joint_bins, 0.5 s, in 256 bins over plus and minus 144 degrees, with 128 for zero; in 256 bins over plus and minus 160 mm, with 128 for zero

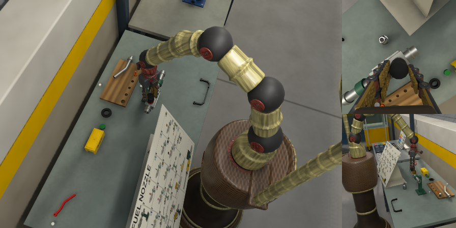R joints 26 23 40 83 2 39 -170, 536 -233 232, -7 6 -100, 61 79 1, 41. Torso joints 424. Base. Camera 374 526 1556, 2 -46 -89, -97 -23 9

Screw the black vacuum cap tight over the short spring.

128 127 129 129 128 126 128 69 128 128 128 128
